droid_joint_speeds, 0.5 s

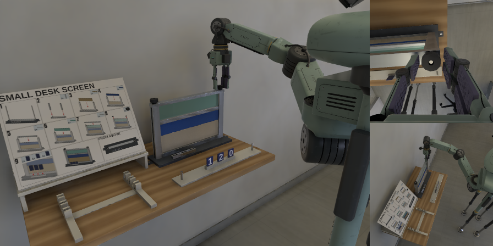R joints 50 115 -82 60 -71 109 20, 796 -170 1067, -1 0 -100, -8 -100 0, 41. Torso joints 614. Base. Camera -51 633 1310, 77 -54 -34, -59 -81 -3

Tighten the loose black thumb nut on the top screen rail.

[-0.01, -0.08, 0.13, 0.01, -0.13, 0.07, -1.91, 0.66, 0.000, 0.000, 0.000, 0.000]
